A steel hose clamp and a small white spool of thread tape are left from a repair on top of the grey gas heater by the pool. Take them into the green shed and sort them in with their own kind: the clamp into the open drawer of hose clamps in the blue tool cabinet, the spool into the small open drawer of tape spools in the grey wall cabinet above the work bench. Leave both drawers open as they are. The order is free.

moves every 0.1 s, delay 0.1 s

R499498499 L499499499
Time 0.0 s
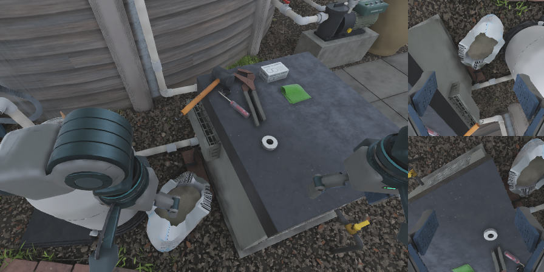C555 R566592282501600500401501511096e617564225 L474597275500600499401500511096e398562257 E506554

E500506
E500518
R500499499 E500527
E500523
hold
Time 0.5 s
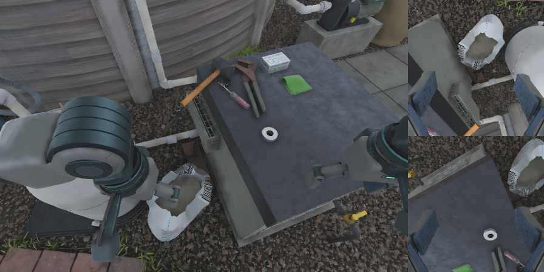C558 R566591282501600500401501511096e617563226 L474597276500600499401500511096e398561258 E506557

hold
hold
hold
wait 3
B505497492
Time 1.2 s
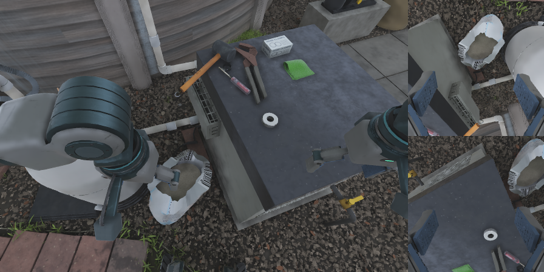C561 R566590283501600500401501511096e617563226 L474596277500600499401500511096e398560258 E506560

B515491478
B527483462
B536476449
L507498500 B542471438
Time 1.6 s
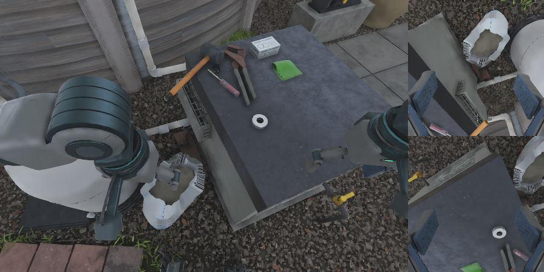C560 R567590284502600500401502511096e620563227 L475596277501600500401501511096e401560259 E506560

B545469433
B546468431
R499498498 B543471435
B537476444
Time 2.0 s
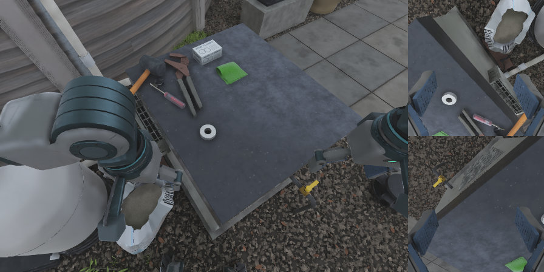C561 R567590283500600500401500511096e619563226 L475596277500600499401500511096e400560258 E506560

B528483457
B518489473
B507496489
hold
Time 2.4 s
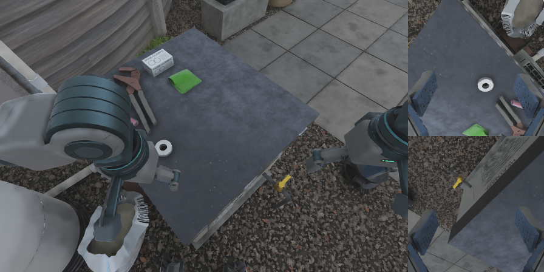C561 R565591283500600500401500511096e615562226 L473595276499600499401499511096e396560258 E506560

hold
hold
hold
hold
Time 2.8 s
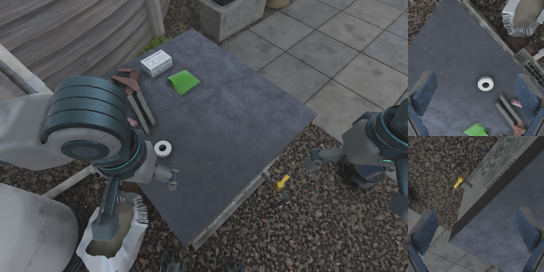C560 R565590283501600500401501511096e617562227 L473596277500600499401500511096e398560258 E506560

hold
hold
hold
R497499500500501500500 L498499501
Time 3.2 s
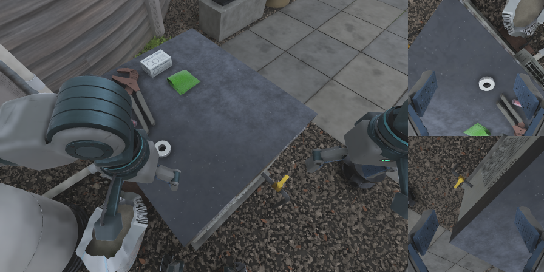C560 R566590283501600500401501511096e617563226 L474596277500600499401500511096e398560259 E506560

R487502503499506501500 L491501510501500500500
R475505507498511503497 L482504521503500500493
R463508513496517504500 L473508532504500499500
R455510515495521505497e475493525 L468509540505500499492
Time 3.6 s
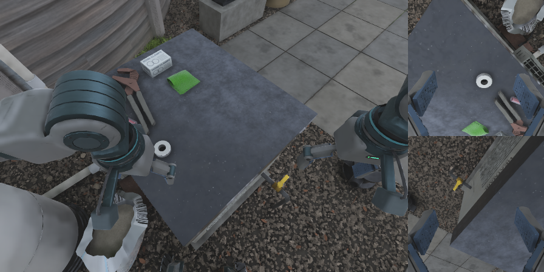C560 R560592285498600498402499519093e615562230 L470597282500600501401500511094e396562259 E506560

R452511516495522506500e475499528 L466509543506500499500
R453511516496523506500e476506530 L467509542506500500496
R452512516496523506500e475506528 L467510543506500500500
R452512517496523507496e473503525 L467510543506501500496
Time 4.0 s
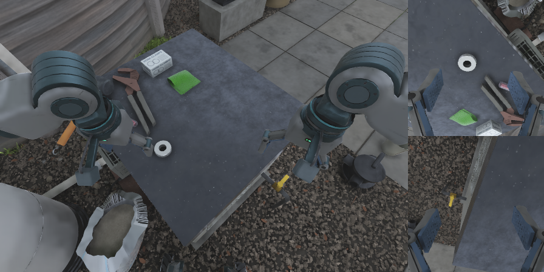C560 R541598292490599493413494550090e605561241 L457601300501600508401500511081e389570258 E506560

R453511516496523507500e474507525 L467508542506501500500
R453511516496523507500e474513527 L468508542507500500496
R453512517496523506500e472511524 L469509543507500500500
R453512517496523506496e471508520 L468509543506500500496
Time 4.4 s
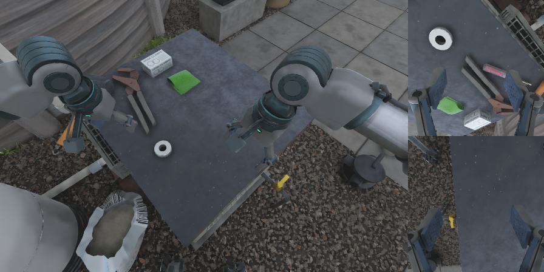C561 R521603299478597492436492576086e594563251 L443606318502599516401500512073e385576258 E506560

R453511516496523507500e470506518 L467508543506500499500
R453511517496523507500e469507517 L468508543507500499496
R454512517496523507500e468507516 L468508543507500500500
R454512517496523507496e468508514 L469509543507500500496
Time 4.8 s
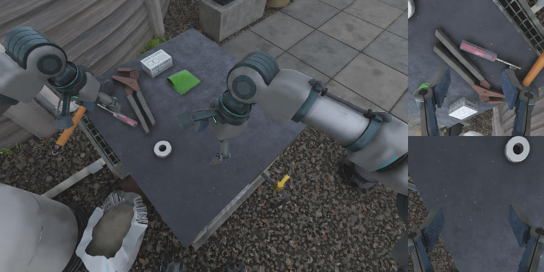C561 R500609306468594494465494594082e581564258 L429610337504597523401501512065e385580259 E506560

R455512517496523507500e467509513 L470509542507500500500
R455515517497523506500e465511513 L469511542507500500500
R457520516498516504500e462515513 L471516540
R461523514499508503500e462520513 L473521537504500501500
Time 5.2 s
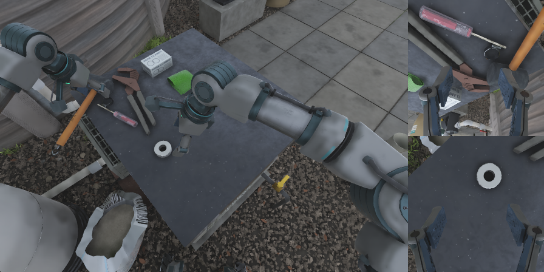C561 R480616314459591500499499600078e567567262 L416616356505595531401501512061e389583264 E506560

R470522512e466520511 L480522528
R480517508e476518508 L487516518
R491508502e487512505 L495506508
L501500502
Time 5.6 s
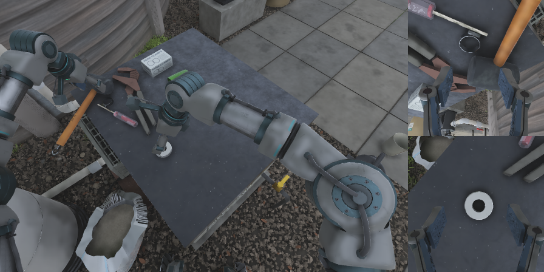C561 R467625319457590501505501600078e554573266 L406626368504594533401500512061e397588270 E506560

R502498499
R501498499501500500500
R501500499 L501499498500500500500
R502505499 L504504498
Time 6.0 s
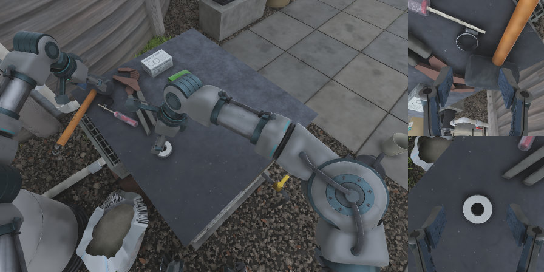C561 R466626319457590502505500600078e554574267 L406626370504594534401500512061e397589271 E506560

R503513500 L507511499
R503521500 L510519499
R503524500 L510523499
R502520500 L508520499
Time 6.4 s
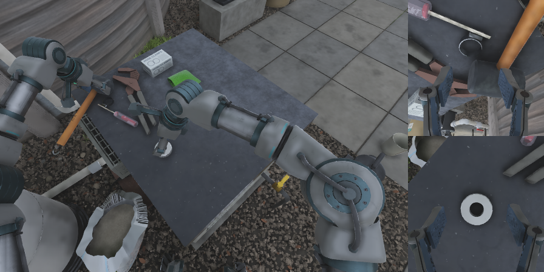C561 R467632320457590502505500600078e555577268 L408632370504594534401500512061e397591272 E506560

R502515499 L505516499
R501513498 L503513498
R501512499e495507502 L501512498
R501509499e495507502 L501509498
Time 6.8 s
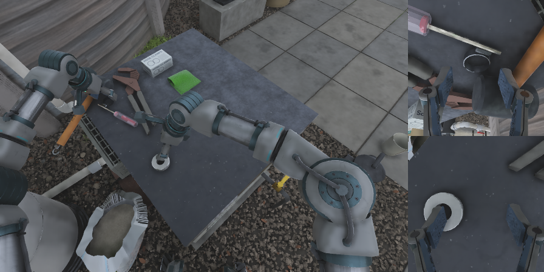C561 R467640320457590503505500600078e555581269 L410640370504594534401500512061e396595272 E506560

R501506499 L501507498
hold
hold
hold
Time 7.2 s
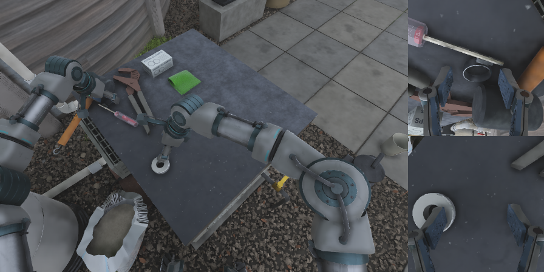C560 R467643321456590502505501600080e555582270 L410644371504594534401500512061e395597273 E506560

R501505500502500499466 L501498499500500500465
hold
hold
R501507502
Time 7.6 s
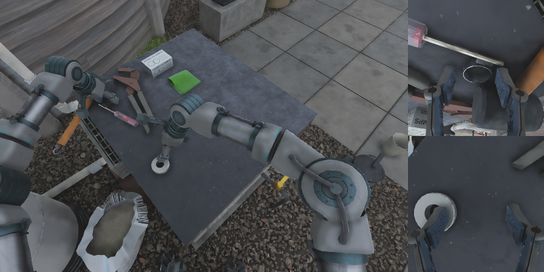C560 R467642320457590501505502600072e555582270 L410644371504594534401500512045e395597273 E506560

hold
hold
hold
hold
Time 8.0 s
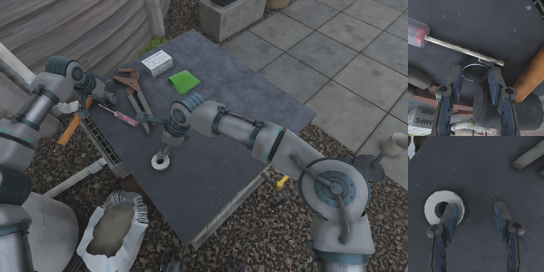C560 R467641321456590501506502600048e554582271 L410644371504594534401500512034e395598274 E506560

R499500502
R499488500503500499518
R496478487
R494471473502500500530
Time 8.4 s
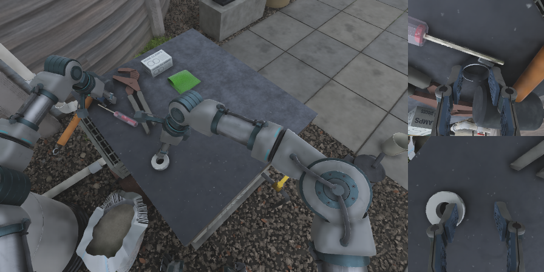C561 R466638319457590502506501600054e554581269 L410644371504594534401500512035e395597272 E506560

R495477471e505479491
R497485477 Le505499503
R498492487
R500495495
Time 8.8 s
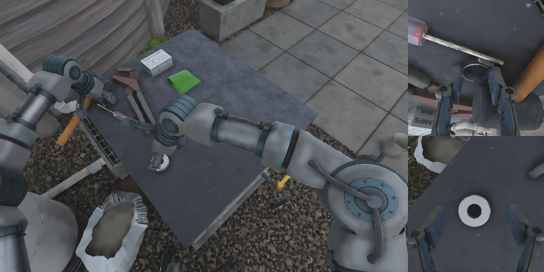C561 R464630308457590503506499600078e557570265 L410643370504594534401500512034e395596272 E506560

hold
hold
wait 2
R501498499
R502498498
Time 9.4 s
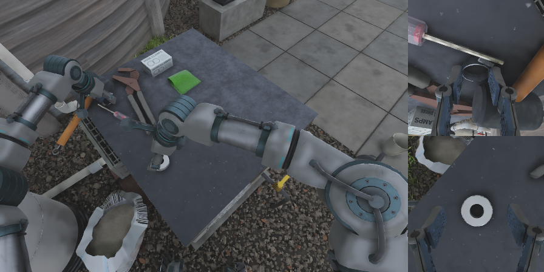C561 R464630308457590503506500600078e557570265 L410643370504594534401500512034e395595272 E506560

hold
hold
hold
R502506500
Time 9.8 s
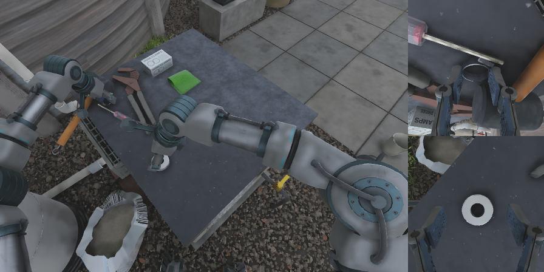C561 R465630308457590503506500600078e558569265 L410643370504594534401500512034e395595272 E506560

R503515500500500501500
R503520500
R502520500
R501518499
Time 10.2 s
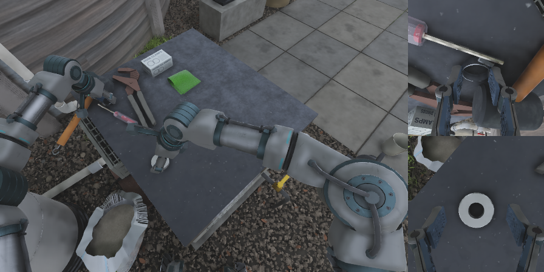C561 R465636308456590503506500600078e559572266 L410643370504594534401500512034e395595272 E506560

R501516499
R501511499
R501507499
R501503499
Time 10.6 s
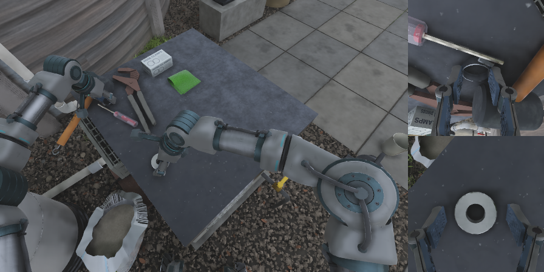C561 R466643308456590503506500600078e559576267 L410643370504594534401500512034e395595272 E506560

hold
R500499499
R500499499500500500468
hold
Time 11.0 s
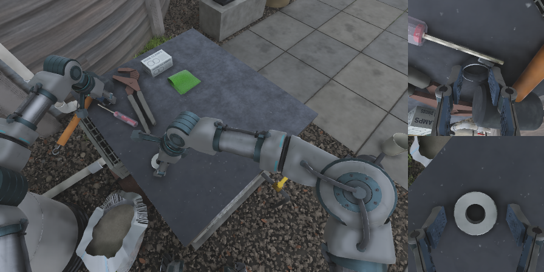C561 R466644309456590503506500600078e559576268 L410643370504594534401500512034e395595272 E506560

hold
hold
hold
hold
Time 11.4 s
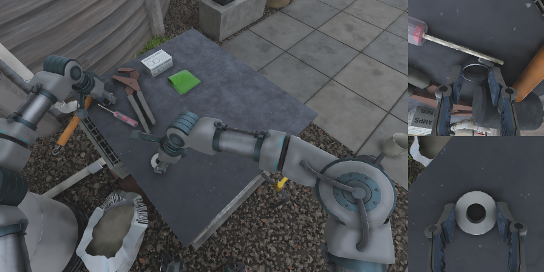C561 R465644309457590503506500600051e559576268 L410643370504594534401500512034e395595272 E506560

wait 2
R501490499500500501490 L500491498
R502480499 L501481498
R504467497e499487495 L503465495
R507458495e502484493 L506456491
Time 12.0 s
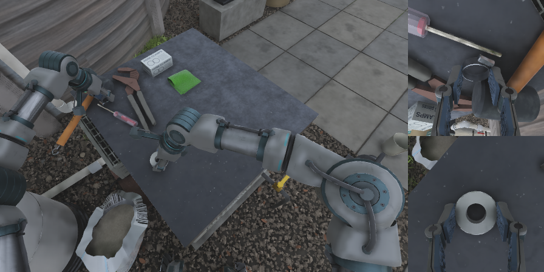C561 R466639308456590502506500600051e560575267 L410639370504594534401500512034e396594271 E506560

R514452493e508483492 L510450486
R521453491 L516453480
R531460486 L522461471
R540471482 L528473462
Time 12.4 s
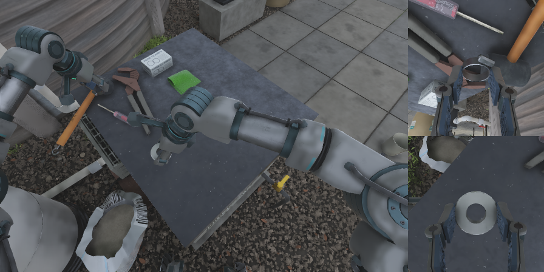C561 R473619305456590503506500600051e565565262 L415619363504594534401500512034e395585269 E506560

R546481480e541492484 L532483458
R549488479e542495482 L534488456e485494487
R550491479e542499481 L534491455499499499500e488494489
R550490479 L535491455e492496491
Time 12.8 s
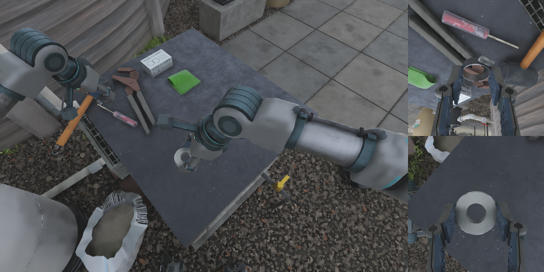C561 R492612297455589503506499600051e584560253 L428612346503594535401499512034e386581261 E506560

R550490479 L534492456e495495493
R550491478 L534492455
R549491478e540515478 L534491455
R550491479499501499500e539520478 L534491455
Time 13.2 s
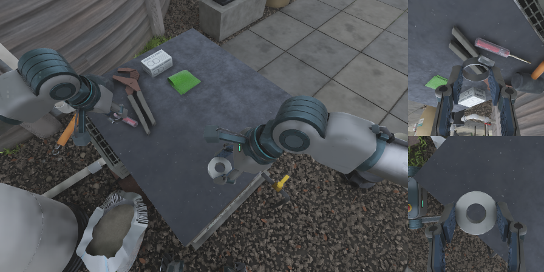C561 R513608289455589503506499600051e603561243 L442609327504594535401500511034e382579257 E506560

R550492480e536520476 L535492456
R548491480e532523478 L535491456
R539493483e525521482 L534491455499499500500
R528496488 L533492457
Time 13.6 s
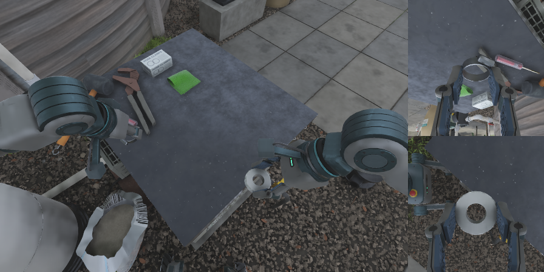C561 R533604281456590504507500600051e619569231 L456605309503594535401499511034e383574256 E506560

R515497494 L527493464
L519495474
L510497486
hold
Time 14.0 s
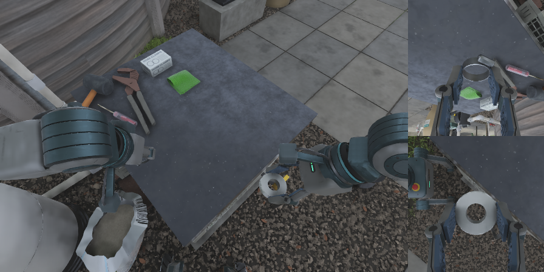C560 R539603279456590503507500600051e623573227 L466603295503594535401499510034e388569257 E506560

hold
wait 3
L500498499
R499499499 L500497498
hold
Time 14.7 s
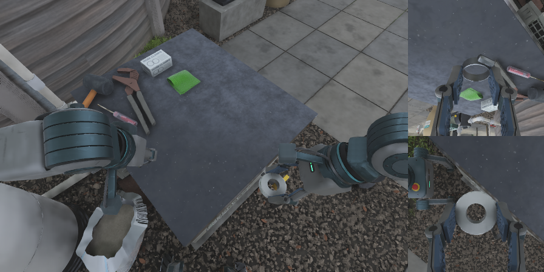C561 R539603279456590503507500600051e623573227 L466603295503594534401500510034e389568257 E506560

hold
R499498499
hold
R500496499501500500500 L500497499
R500492498e500503505 L500492498501500499500e501501503
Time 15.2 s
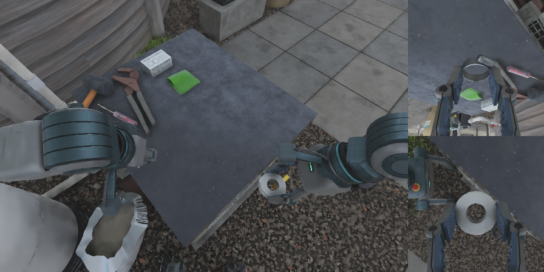C561 R539603279456590503507500600051e623572227 L466603295503594534401500510034e389568257 E506560

R500487497501500500500e500502506 L500486497e502500505
R500482497e498496505 L499481497501500500500e503496504
R500478498501500500500e497493505 L499478498e505494504
R500475499e496491506 L500475499e505492504
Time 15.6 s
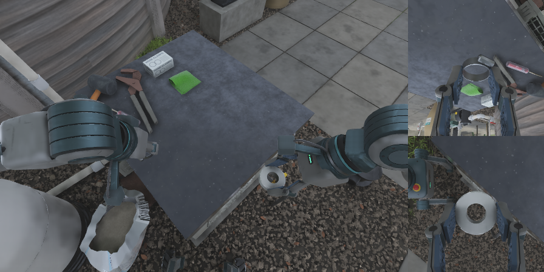C560 R539603284456590504507499600051e624578233 L467602300504594535401500510034e389573263 E506560

R499474499e495487504 L500474499e505488502
R499478498e495486503 L500479498501500500500e504487500
R500480499e496486502 L500481499e503488500
R500478500e496484501 L500478499e503486499
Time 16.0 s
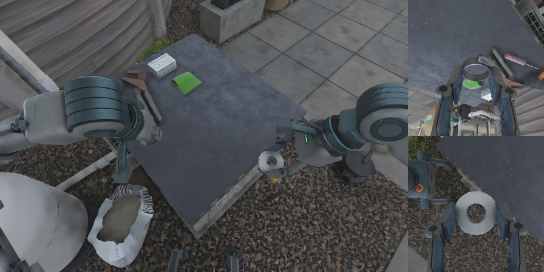C560 R540604294456590504507499600051e624583244 L468603310504593536401500510034e392578273 E506560

R500478499e496484501 L499478499e503485499
R499477499e495484501 L499477499e504485499
R499479499501500499500e495485501 L500480499e503487500
R500480499e496485501 L500480499e504486499
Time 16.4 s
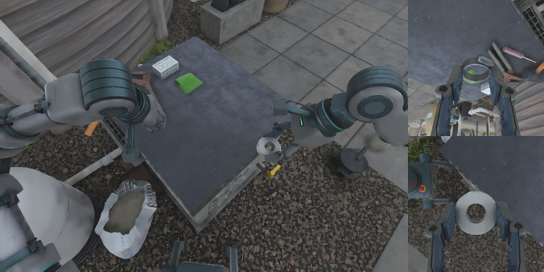C560 R541605304456590504507499600051e623587254 L469605320504593536401500510034e394582282 E506560

R500481499e496486500 L500481499e503485499
R500480499e496485501 L500480499e503485499
R500478500e496483500 L500478499e503484499
R500476500e495482501 L499476499e504483499
